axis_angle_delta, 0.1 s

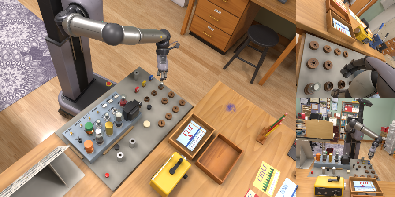R 533 -47 136, -1 0 -100, 51 -86 0, 35, tips 12 15 104, 20 63 105, 6 63 105, -8 34 56. Base. Camera 733 -843 1089, -17 54 -82, 89 44 11

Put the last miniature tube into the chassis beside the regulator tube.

position: 0.7 1.6 -4.2; rotation: 0.29 -0.88 -0.37 0.3; gripper: 3.5; thumb: 0.0 0.0 0.0; index: 0.0 0.0 0.0; ring: 0.0 0.0 0.0
base: 0.0 0.0 0.0
